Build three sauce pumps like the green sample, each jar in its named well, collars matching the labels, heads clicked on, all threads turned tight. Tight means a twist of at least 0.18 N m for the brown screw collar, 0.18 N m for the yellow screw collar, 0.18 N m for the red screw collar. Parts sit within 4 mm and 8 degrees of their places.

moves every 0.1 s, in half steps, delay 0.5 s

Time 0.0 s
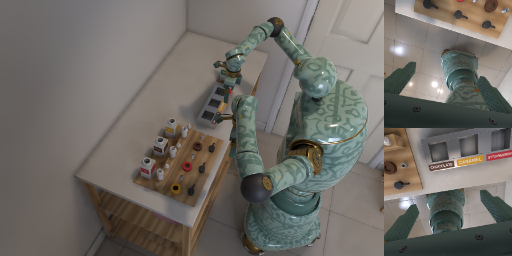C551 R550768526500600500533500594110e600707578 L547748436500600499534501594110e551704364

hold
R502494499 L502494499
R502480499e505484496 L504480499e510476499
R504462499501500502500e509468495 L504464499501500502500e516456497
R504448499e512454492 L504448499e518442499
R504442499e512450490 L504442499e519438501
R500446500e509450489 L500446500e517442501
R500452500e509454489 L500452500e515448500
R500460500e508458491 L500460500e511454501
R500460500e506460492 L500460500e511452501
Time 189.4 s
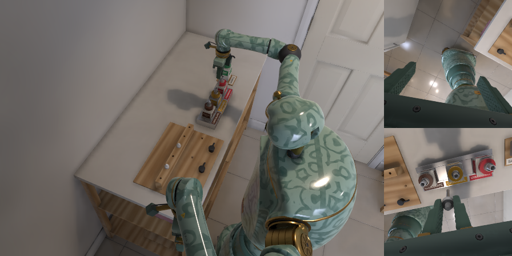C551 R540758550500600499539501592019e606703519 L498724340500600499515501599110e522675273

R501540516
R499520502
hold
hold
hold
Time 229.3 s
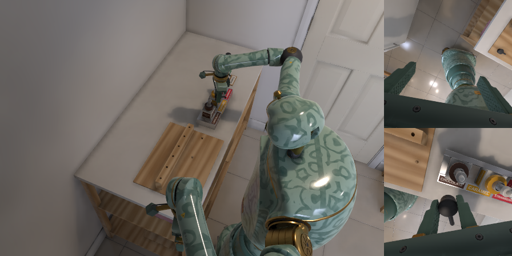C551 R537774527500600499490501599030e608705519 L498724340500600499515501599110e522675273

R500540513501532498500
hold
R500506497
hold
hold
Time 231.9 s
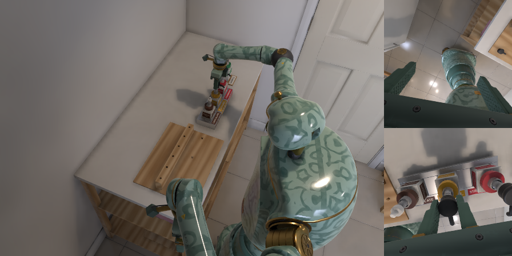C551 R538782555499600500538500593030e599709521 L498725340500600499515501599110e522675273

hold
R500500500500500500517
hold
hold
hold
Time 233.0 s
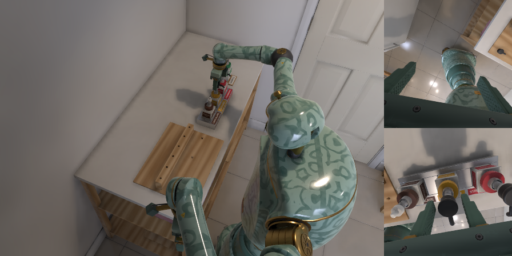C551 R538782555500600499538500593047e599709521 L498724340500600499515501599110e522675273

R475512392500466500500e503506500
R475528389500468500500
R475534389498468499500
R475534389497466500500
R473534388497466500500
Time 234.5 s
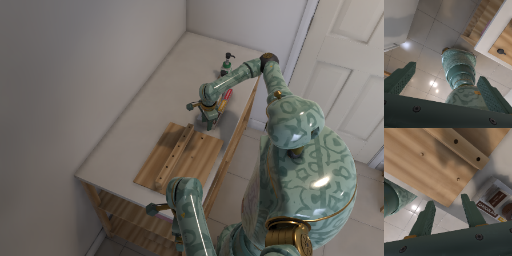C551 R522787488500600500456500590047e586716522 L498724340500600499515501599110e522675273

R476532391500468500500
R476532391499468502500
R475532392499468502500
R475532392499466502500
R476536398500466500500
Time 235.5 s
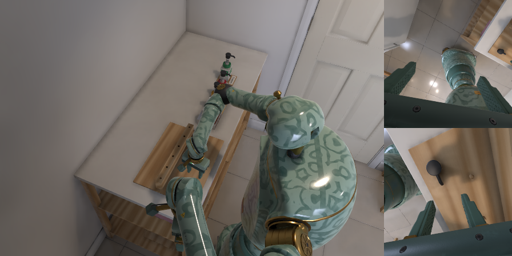C551 R509804432500600500413500549047e540741499 L498724340500600499515501599110e522675273

hold
hold
hold
hold
R500500503
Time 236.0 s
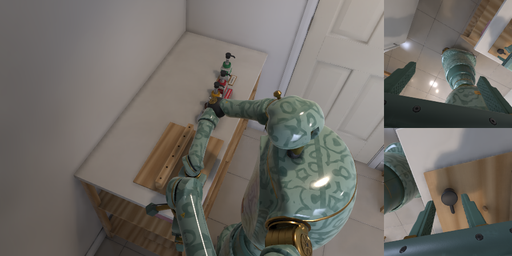C551 R506813420500600500408500538047e533749486 L498724340500600499515501599110e522675273

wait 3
R499518502
R497536500
R499540502
R500530500
R501518498
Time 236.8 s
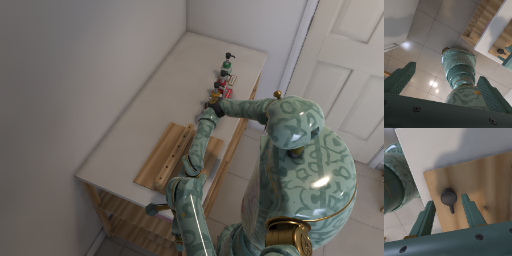C551 R506813420500600500408500539047e533749487 L498724340500600499515501599110e522675273

R501506498
hold
hold
R500498500500500500460
R500498500500500500460
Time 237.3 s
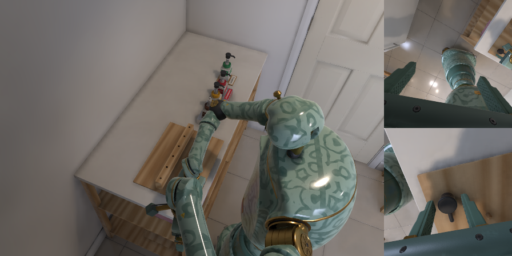C551 R506820421500600500408500539047e535753486 L498724340500600499515501599110e522675273

R500500500500500500464
hold
R502486507
R506462519
R509444542500508500500
R514440568500524500500
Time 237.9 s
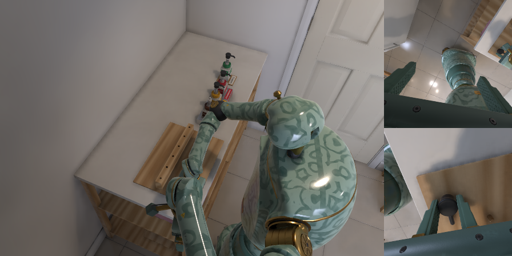C551 R506821420500600500408500539030e535753485 L498724340500600499515501599110e522675273

R519444589501536498500
R521450600501540498500
R521456603501540498500
R522458605500540500500
R522460605500540500500
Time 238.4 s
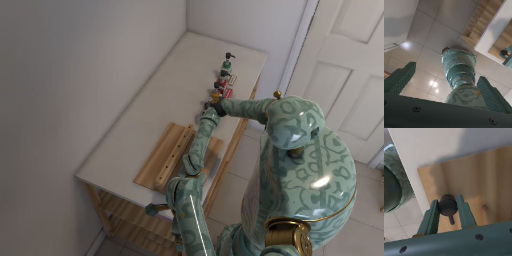C551 R507814424500600500409500540030e536749490 L498724340500600499515501599110e522675273

R522460605498540499500
R522460605500540497500
R523460604501540498500
R523460604501540498500
R523460604500540500500
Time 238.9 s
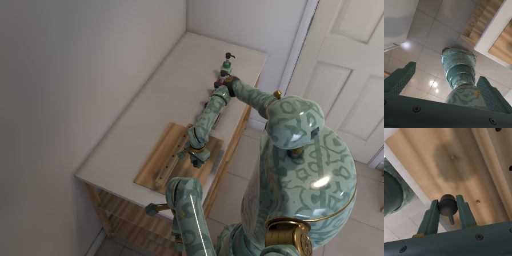C551 R512801449499600500427500568030e551736509 L498724340500600499515501599110e522675273

R522460605500540500500
R520460604500540500500
R521460603500540500500
R521460603501540498500
R523460604501540498500
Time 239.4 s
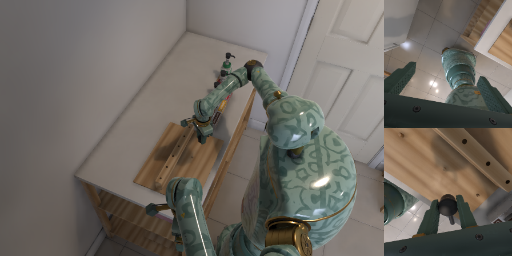C551 R517791476500600500456500590030e573723520 L498724340500600499515501599110e522675273

R522462605500540500500
R521466603502540501500
R521474600503538500500
R518492580501538498500
R510516550500540500500
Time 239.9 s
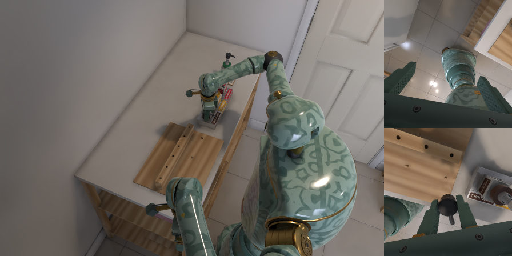C551 R523781503500600499491501600030e591713522 L498724340500600499515501599110e522675273

R503524522502532501500
R501516506502516501500
hold
hold
hold
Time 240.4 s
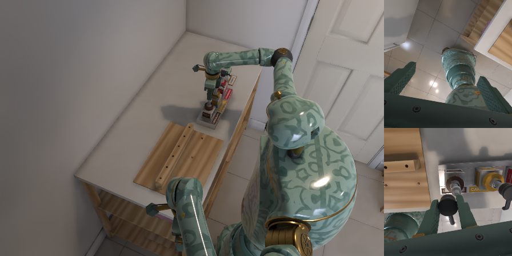C551 R528774529500600499526501597030e599709521 L498724340500600499515501599110e522675273

hold
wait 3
R501502498
R501506498
R500510500500498500500
R500512500
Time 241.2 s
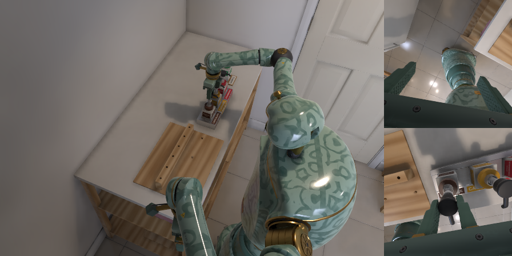C551 R529777532500600500540500592030e599709521 L498724340500600499515501599110e522675273

R500514500
R500514500
R500514500
R500518500
R500524500
R501530498
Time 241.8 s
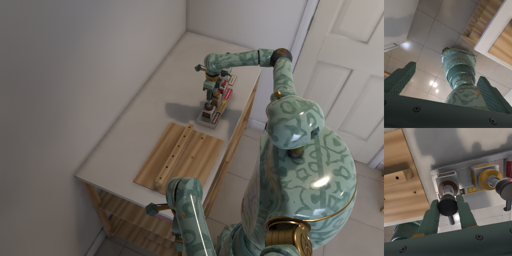C551 R529780532500600500539500592030e598709521 L498724340500600499515501599110e522675273

R501530498
R500524500
hold
hold
R500510500
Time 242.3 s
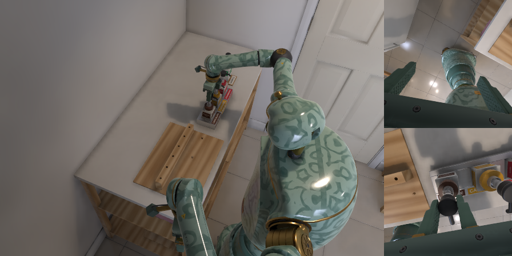C551 R529781532499600500539500592030e598709521 L498724340500600499515501599110e522675273

R501500498
hold
R501498498
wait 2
R500500500500500500535
hold
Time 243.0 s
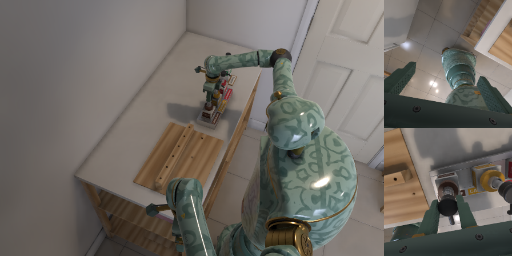C551 R528782532500600500539500592030e598709521 L498725340500600499515501599110e522675273

hold
hold
R500496500
R500476500
R503450500
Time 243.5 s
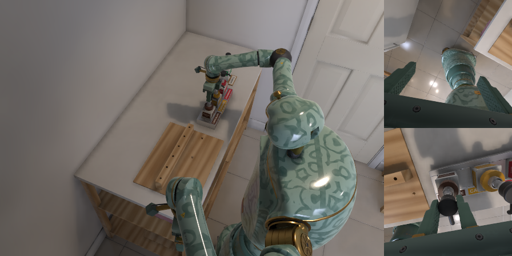C551 R528782531500600500539500592035e598709521 L498724340500600499515501599110e522675273

R511434496
R519430491e525494496
R523442489e524496495
R520458493e521494495
R514480495e510494497
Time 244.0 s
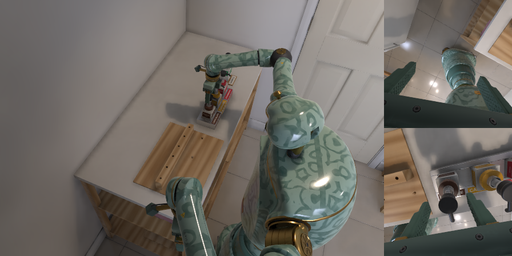C551 R528779531500600500539500592065e598709521 L498724340500600499515501599110e522675273

R507494498498500499500e504494498
hold
R500500500
hold
hold
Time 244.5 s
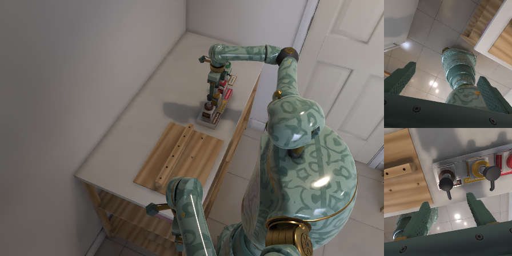C551 R533764530499600500539500592065e604707520 L498724340500600499515501599110e522675273

hold
hold
hold
hold
hold
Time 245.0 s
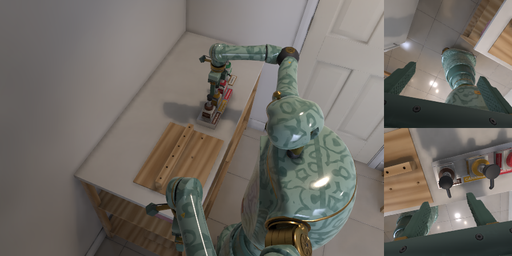C551 R533764530500600500539500592065e605706520 L498724340500600499515501599110e522675273

hold
hold
hold
hold
hold
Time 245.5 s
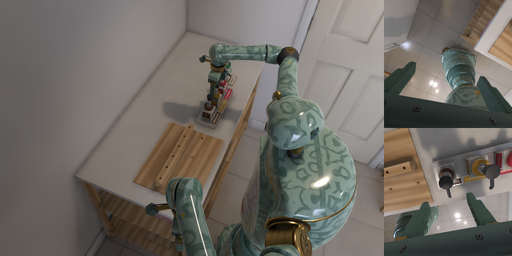C551 R533764529500600500539500592065e605706520 L498724340500600499515501599110e522675273

hold
hold
hold
hold
hold
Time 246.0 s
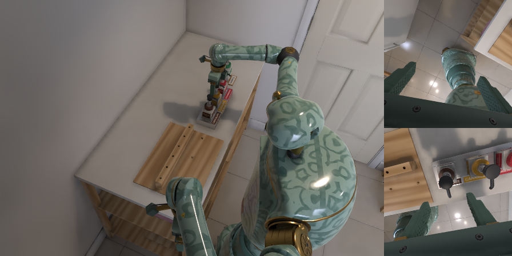C551 R533764529500600500539500592065e605706520 L498724340500600499515501599110e522675273

done
